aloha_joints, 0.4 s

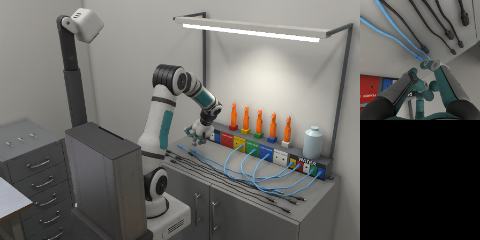R joints -16 23 105 35 46 -89, 575 252 66, 7 45 -89, 14 88 45, 39, tips 0 28 100, 13 -4 147, 16 22 108, -16 22 108, -14 -4 147. Torso joints 528. Base. Camera -586 -857 875, 63 67 -39, 72 -70 -3
[-0.273, 0.396, 1.833, 0.609, 0.802, -1.547, 0.25, 0.000, 0.028, 0.100, 0.013, -0.004, 0.147, 0.016, 0.022, 0.108, -0.016, 0.022, 0.108, -0.014, -0.004, 0.147, 0.528, 0.000, 0.000, 0.000]

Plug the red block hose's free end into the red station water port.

[-0.285, 0.404, 1.823, 0.607, 0.810, -1.555, 0.25, 0.000, 0.028, 0.100, 0.014, -0.004, 0.147, 0.016, 0.022, 0.109, -0.016, 0.022, 0.108, -0.013, -0.004, 0.147, 0.528, 0.000, 0.000, 0.000]
